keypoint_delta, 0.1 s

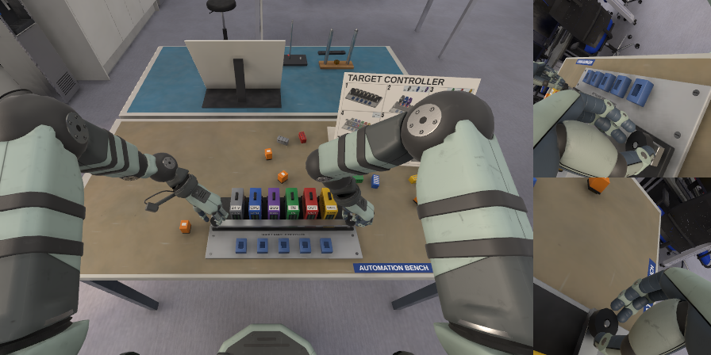R 244 612 316, -5 100 -1, 95 5 -30, 25, tips 13 20 104, 17 60 106, 4 55 105, -8 36 47. L -151 609 316, 6 100 0, -93 6 36, 22, tips 21 -23 104, 20 -58 105, 3 -58 106, -8 -35 48. Base. Head 0 53. Camera 1493, 0 80 60, 100 0 0

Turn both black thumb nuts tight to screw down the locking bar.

R503495500493498483506500517t500498500i499503500m500502500r500500500 L498496499492500487507499513t499504500i500497500m500498499r500500501 B500500500
